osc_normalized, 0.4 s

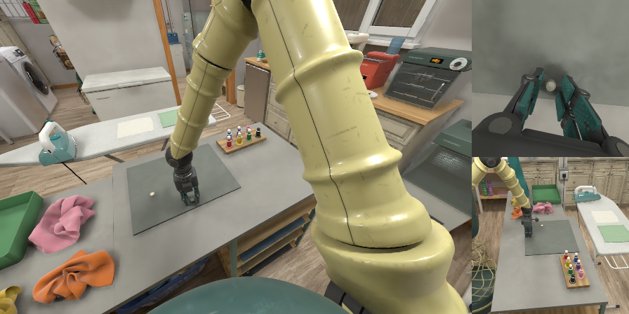R 597 -16 36, 0 0 -100, -4 -100 0, 31. Base. Camera 129 -31 626, 71 -28 -65, -37 -93 0

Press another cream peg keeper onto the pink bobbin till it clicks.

[-0.003, 0.000, -0.028, 0.000, 0.000, 0.000, 0.45, 0.000, 0.000, 0.000]
